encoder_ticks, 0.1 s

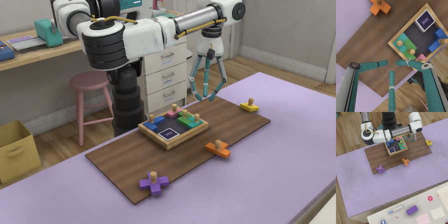R joints 95 15 -85 101 -90 100 69, 425 56 97, -1 -8 -100, -96 -29 3, 24, tips 0 -19 199, 16 9 199, -16 9 199. Torso joints 274. Camera 1094 -602 590, -69 52 -51, 62 79 -4
3126,2224,1085,3197,1024,3183,2828,24,0,-19,199,16,9,199,-16,9,199,274

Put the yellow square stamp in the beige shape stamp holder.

3157,2074,1039,3023,1032,3187,2667,26,0,-19,200,16,10,199,-16,9,199,273
